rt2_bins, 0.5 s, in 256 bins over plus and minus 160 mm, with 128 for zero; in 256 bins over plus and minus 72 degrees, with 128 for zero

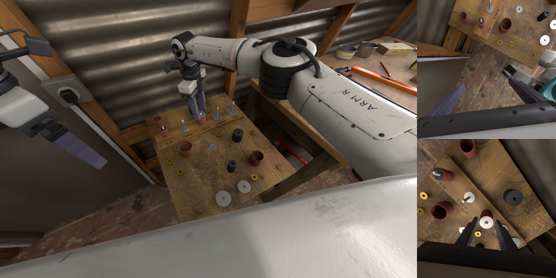R 587 -73 840, -8 -12 -99, 82 -58 0, 51. L 370 250 989, 0 0 -100, -64 -77 0, 128. Base. Head -12 55. Camera 141 -15 1275, 56 -12 -82, -21 -98 0

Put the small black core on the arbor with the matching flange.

0 76 111 144 131 126 128 166 128 128 128 128 128 128 0 128 128 128 128 128
